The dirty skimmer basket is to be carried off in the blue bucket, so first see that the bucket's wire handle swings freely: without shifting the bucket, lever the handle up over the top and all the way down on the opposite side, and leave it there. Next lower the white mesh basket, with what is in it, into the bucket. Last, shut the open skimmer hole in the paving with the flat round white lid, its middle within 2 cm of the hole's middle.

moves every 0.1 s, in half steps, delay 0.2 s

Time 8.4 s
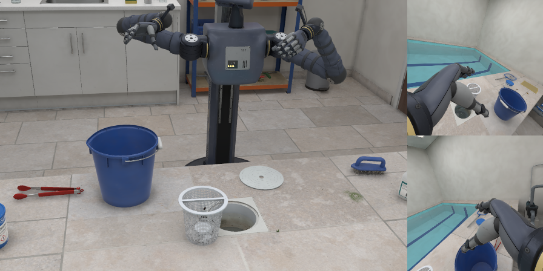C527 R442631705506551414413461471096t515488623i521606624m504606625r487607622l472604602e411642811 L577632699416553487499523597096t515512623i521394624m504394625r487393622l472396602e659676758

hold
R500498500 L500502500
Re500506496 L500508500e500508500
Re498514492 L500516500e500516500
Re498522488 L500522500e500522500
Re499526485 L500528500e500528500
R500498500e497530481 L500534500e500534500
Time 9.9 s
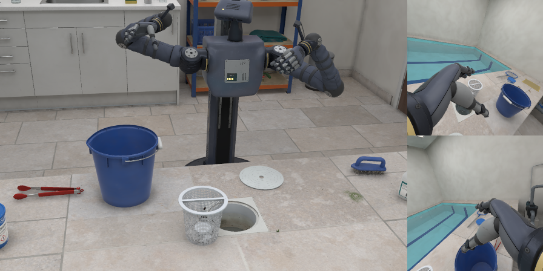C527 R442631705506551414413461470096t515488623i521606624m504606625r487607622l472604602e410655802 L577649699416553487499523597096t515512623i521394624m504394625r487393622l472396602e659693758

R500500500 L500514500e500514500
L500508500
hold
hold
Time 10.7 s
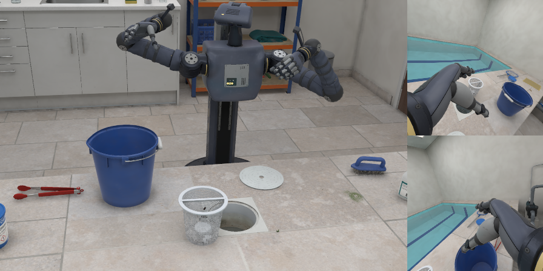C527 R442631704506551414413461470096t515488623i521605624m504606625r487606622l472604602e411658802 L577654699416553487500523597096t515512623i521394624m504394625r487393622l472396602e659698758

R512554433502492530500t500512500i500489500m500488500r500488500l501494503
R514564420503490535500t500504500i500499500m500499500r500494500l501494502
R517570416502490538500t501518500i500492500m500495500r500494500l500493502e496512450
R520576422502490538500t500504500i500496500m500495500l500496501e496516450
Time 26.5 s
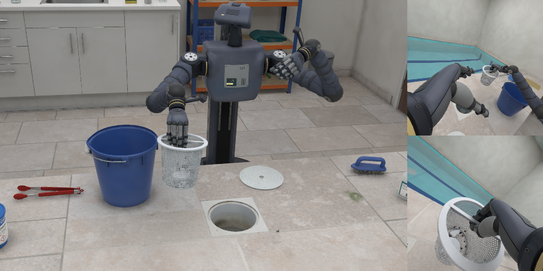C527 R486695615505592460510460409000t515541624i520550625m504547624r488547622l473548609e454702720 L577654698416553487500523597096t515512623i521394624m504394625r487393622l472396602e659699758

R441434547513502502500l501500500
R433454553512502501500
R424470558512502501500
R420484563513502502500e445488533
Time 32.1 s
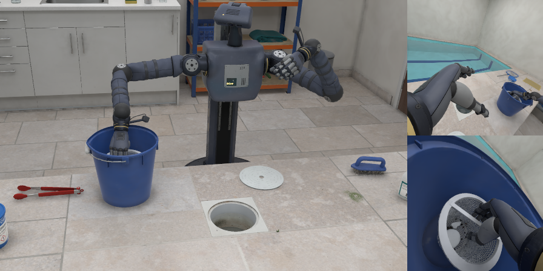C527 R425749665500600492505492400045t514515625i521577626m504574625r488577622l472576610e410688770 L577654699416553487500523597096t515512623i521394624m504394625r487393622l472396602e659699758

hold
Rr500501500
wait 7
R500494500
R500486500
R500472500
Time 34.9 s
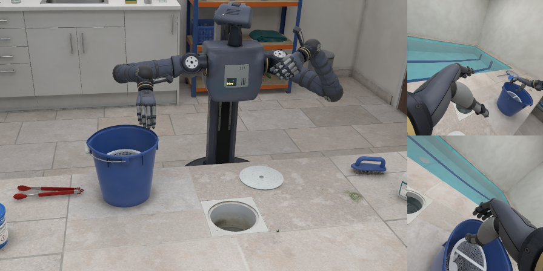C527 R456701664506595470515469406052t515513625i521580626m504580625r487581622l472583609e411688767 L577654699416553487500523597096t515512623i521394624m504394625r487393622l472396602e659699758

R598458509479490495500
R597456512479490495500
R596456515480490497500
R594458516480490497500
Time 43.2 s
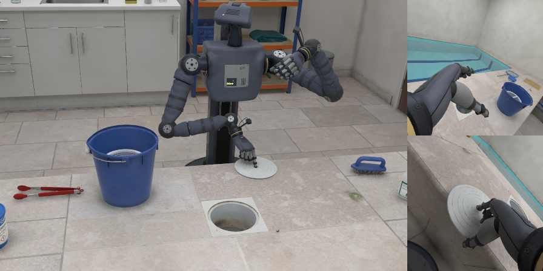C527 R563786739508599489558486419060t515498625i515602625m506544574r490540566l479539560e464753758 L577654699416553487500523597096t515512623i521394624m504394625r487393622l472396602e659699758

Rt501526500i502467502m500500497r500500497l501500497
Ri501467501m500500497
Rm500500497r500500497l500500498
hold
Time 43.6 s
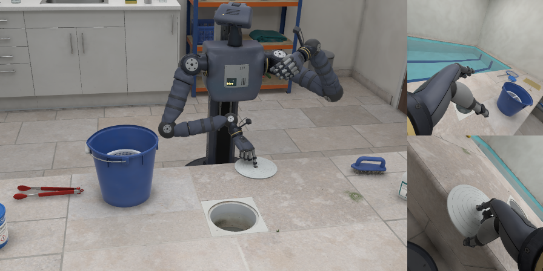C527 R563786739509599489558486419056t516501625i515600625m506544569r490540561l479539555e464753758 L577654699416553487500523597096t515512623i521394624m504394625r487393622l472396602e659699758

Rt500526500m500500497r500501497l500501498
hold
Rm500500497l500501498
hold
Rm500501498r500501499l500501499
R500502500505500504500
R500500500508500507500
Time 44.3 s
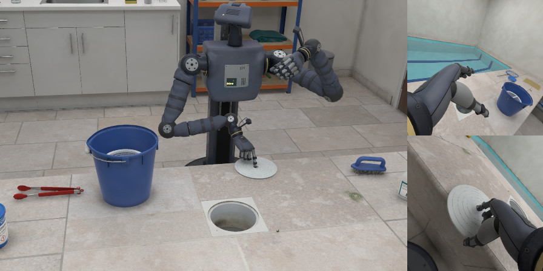C527 R563786739509599489558486419056t515501625i515600625m506544563r490541557l478541552e464753758 L577654699416553487500523597096t515512623i521394624m504394625r487393622l472396602e659699758

R499496498515500510500r500501499
R501494497518500513500
R501492497520500517500
R501492497523500517500
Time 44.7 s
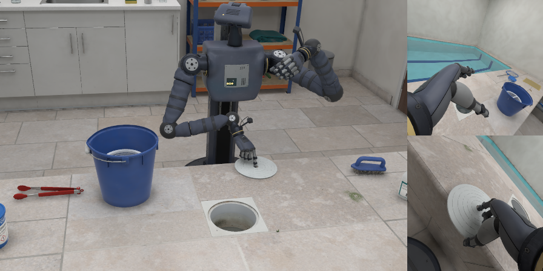C527 R563785739505600495558493419057t515500625i514600625m506545563r490542556l478541551e466753757 L577654699416553487500524597096t515512623i521394624m504394625r487393622l472396602e659699758

R500494496521500514500
R498498492515500512500
R496500488
R493502483
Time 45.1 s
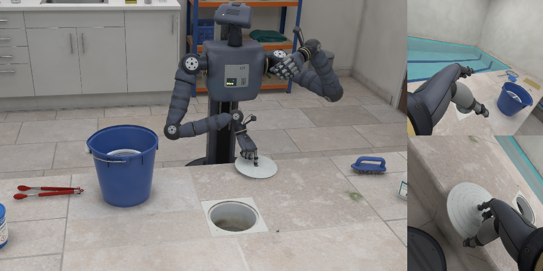C527 R563783738497600506558507419058t515499625i514598625m506545563r490542556l478541551e471753753 L577654699416553487500523597096t515512623i521394624m504394625r487393622l472396602e659699758

R490500476
R488496468
R485490458504502503500
R482484449500502500500e481478474
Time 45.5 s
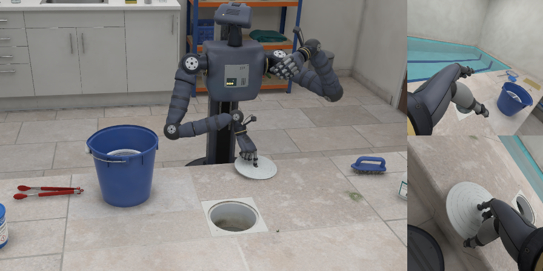C527 R562782735495600507559509420058t514499625i515598625m506545563r490542556l478541551e471752751 L577654699416553487500524597096t515512623i521394624m504394625r487393622l472396602e659699758

R478480441497502499500
R478478437496500497500
R475478432496500497500
R473484424496500497500
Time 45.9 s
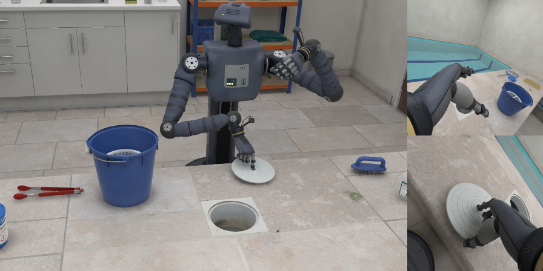C527 R558779724495600506558508419058t514498625i515598625m506545563r490542556l478541551e467748747 L577654699416553487499523597096t515512623i521394624m504394625r487393622l472396602e659699758

R470492414
R467496409
R469496408
R469498408
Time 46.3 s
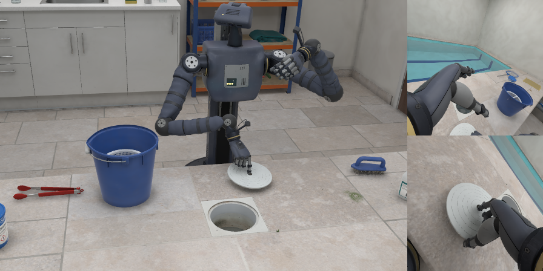C527 R552777707496600505558506419058t515498625i515598625m506545563r490542556l478541551e462742742 L577654699416553487499523597096t515512623i521394624m504394625r487393622l472396602e659699758

R469498408e488470477
R468496406
R467498409
R467498409
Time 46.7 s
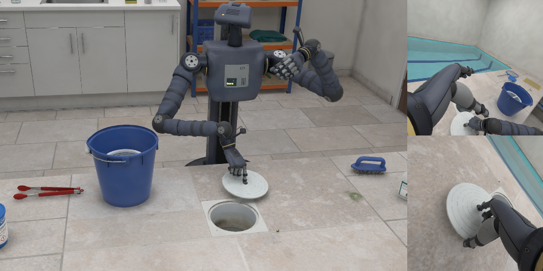C527 R545776687496600505558506419058t515498625i515598625m506545563r490542556l478541551e459736738 L577654699416553487499523597096t515512623i521394624m504394625r487393622l472396602e659699758

R469498408
R469496408
R471498411
R471498416t502529500i501471501r499501500
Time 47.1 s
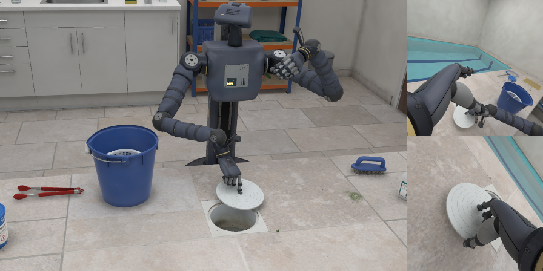C527 R538777668497600505559506419058t515498625i515598625m506545563r490542556l478541551e460731733 L577654699416553487499523597096t515512623i521394624m504394625r487393622l472396602e659699758

R475502427
R479504439500500500500
R485504454
R488502465
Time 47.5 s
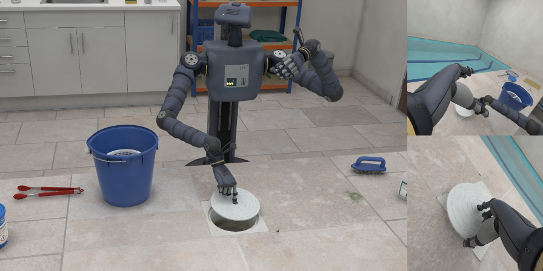C527 R531777651497600506558507419058t515498625i514598625m506545563r490543556l478541551e465727727 L577654699416553487499523597096t515512623i521394624m504394625r487393622l472396602e659699758

R494502480
R498500492
hold
hold
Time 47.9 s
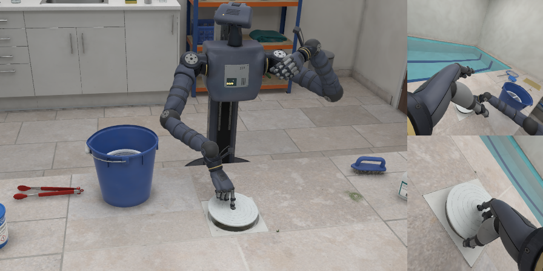C527 R530778644496600506559507419058t515498625i514598625m506545563r490543556l478541551e469725724 L577654699416553487499523597096t515512623i521394624m504394625r487393622l472396602e659699758

hold
R500508500501502502500
R501516497
R504520498501500502500
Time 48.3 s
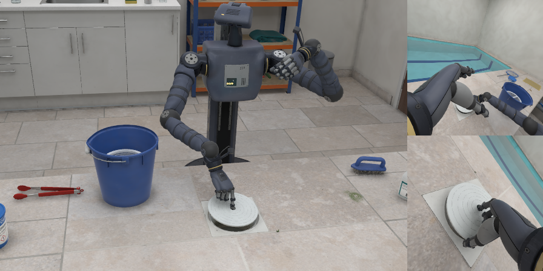C527 R529778644496600506558507419058t515498625i514598625m506545563r490543556l478541551e469725724 L577654699416553487500523597096t515512623i521394624m504394625r487393622l472396602e659699758

R504520498
R502518499
R499514498
R501510497
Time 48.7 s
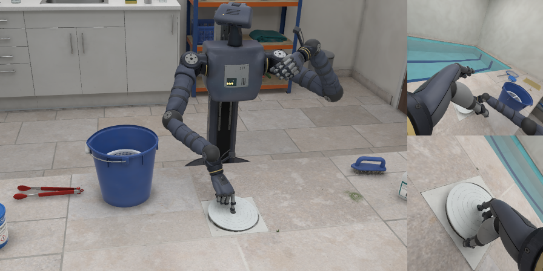C527 R530783644495600507558509419058t515498625i514598625m506545563r490543556l478541551e472726724 L577654699416553487500523597096t515512623i521394624m504394625r487393622l472396602e659699758

R504506495
R506502494
R507500492t500529500i503471502
hold
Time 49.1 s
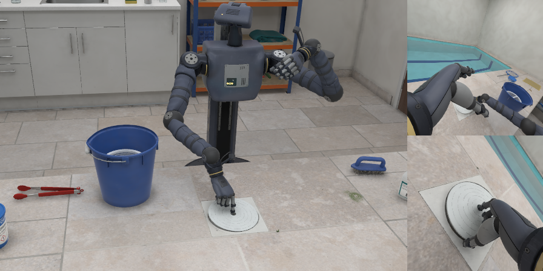C527 R530784643496600506558507419058t515498625i514598625m506545563r490543556l478541551e473726724 L577654699416553487500524597096t515512623i521394624m504394625r487393622l472396602e659699758

hold
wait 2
R502502499t499515502i500486502
Rt500501500i499500500
Rt500499500i500501500
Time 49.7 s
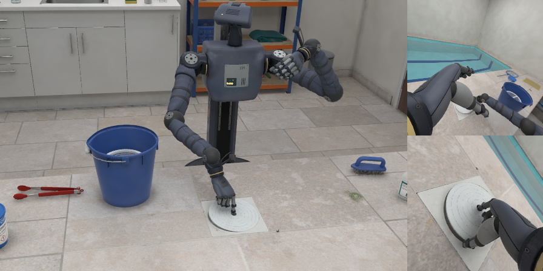C527 R531784642496600506558507419059t515497625i515596626m506545563r490543556l478541551e474726724 L577654699416553487500524597096t515512623i521394624m504394625r487393622l472396602e659699758

Rt500499500i501503500
Rt500498500i501503500
R502498499501500502500t500495499i501506498m500499503r500499502l500499502
R500500500m500499507r500499504l500499504
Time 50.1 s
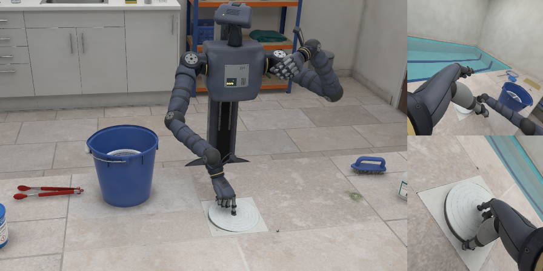C527 R531784642495600506558508419064t515493624i515600625m506545563r490543556l478541551e474726724 L577654699416553487499523597096t515512623i521394624m504394625r487393622l472396602e659699758

Ri500504499m500498507l500499503
Rm500500506r500499506l501499505
Rm500500505
Rr500499505l501499504
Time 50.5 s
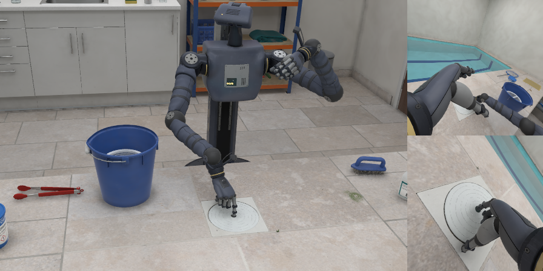C527 R531784642495600507558508419071t515488623i516605624m506543570r490541560l478540555e475726723 L577654699416553487500523597096t515512623i521394624m504394625r487393622l472396602e659699758

Rr500500502
Rr500500501
hold
hold
Rm500500501
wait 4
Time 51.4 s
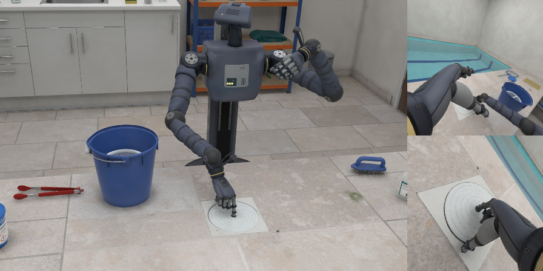C527 R531784642495600507558508419072t515488623i516606624m506543575r490540566l479539560e475726724 L577654699416553487500523597096t515512623i521394624m504394625r487393622l472396602e659699758

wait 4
R498498501
R497496504
R497486504
R497470504
R498456505496502497500
R502450508487502493500e459496508
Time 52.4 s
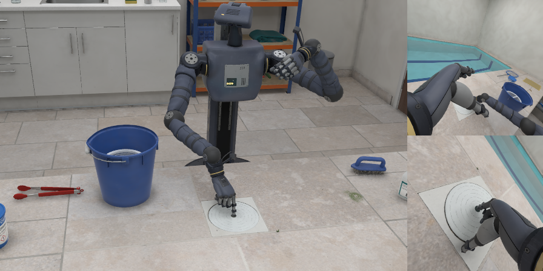C527 R531782643495600507558508419072t515488623i516606624m506543575r490540566l479539560e474726724 L577654699416553487500523597096t515512623i521394624m504394625r487393622l472396602e659699758

R503450514480504488500e446504517
R505448518473506483500
R504444520469506480500
R503442523468506478500
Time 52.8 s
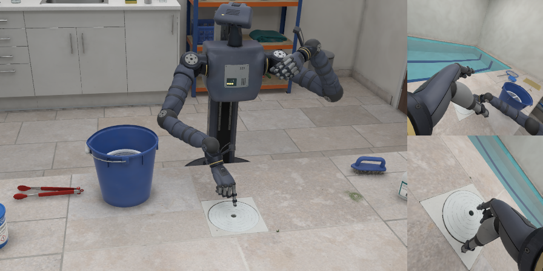C527 R531772644501600496556496417072t515488623i516606624m506543575r490540566l479539560e466725725 L577654699416553487500523597096t515512623i521394624m504394625r487393622l472396602e659699758

R501438524468506478500
R499434528469506480500
R496430531469506480500
R493428533466508479500
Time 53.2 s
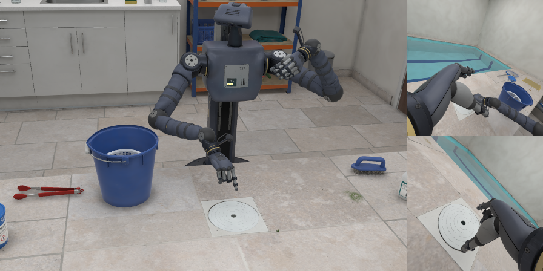C527 R532759648515595472549468419072t515488623i516606624m506543575r490540566l479539560e455730734 L577654699416553487500523597096t515512623i521394624m504394625r487393622l472396602e659699758

R490426537466508479500
R488424541469506480500
R488430538473506483500
R489444531476506485500
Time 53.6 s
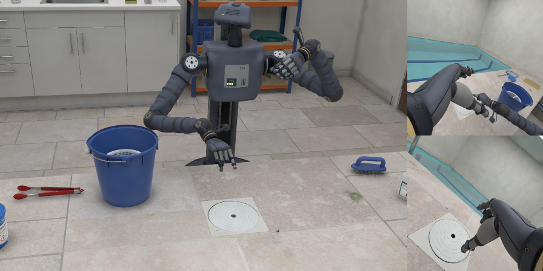C527 R531742655526582449539443428072t515488623i516606624m506543575r490540566l479539560e448735744 L577654699416553487500523597096t515512623i521394624m504394625r487393622l472396602e659699758

R492464520484504491500
R496486509
hold
hold
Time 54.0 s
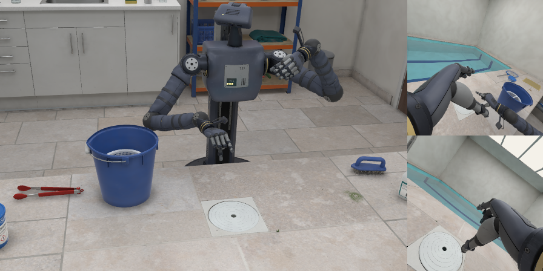C527 R529731660531571437531429436072t515488623i516606624m506543575r490540566l479539560e446741752 L577654699416553487500523597096t515512623i521394624m504394625r487393622l472396602e659699758

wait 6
R500498500
hold
hold
hold
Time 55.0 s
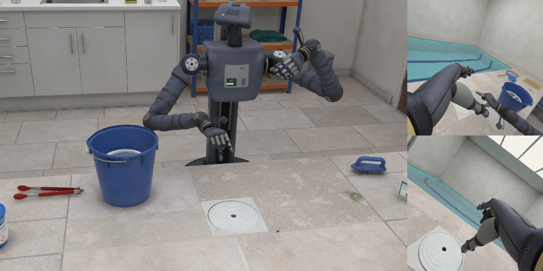C527 R530732660531571437531430436072t515488623i516606624m506543575r490540566l479539560e446741752 L577654699416553487500523597096t515512623i521394624m504394625r487393622l472396602e659699758

hold
hold
hold
hold
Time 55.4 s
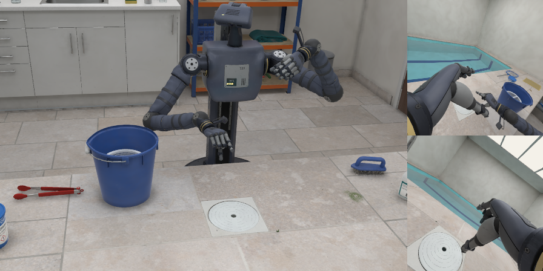C527 R530732660531571437531430436072t515488623i516606624m506543575r490540566l479539560e446741752 L577654699416553487500523597096t515512623i521394624m504394625r487393622l472396602e659699758

hold
hold
hold
hold
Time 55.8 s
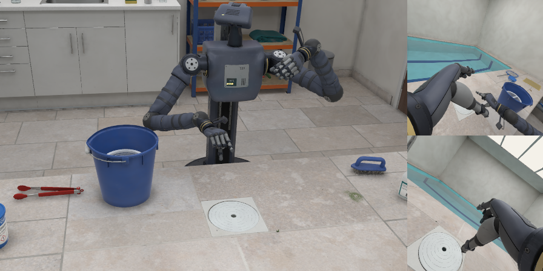C527 R530732660531571437531430436072t515488623i516606624m506543575r490540566l479539560e446741752 L577654699416553487500523597096t515512623i521394624m504394625r487393622l472396602e659699758

done
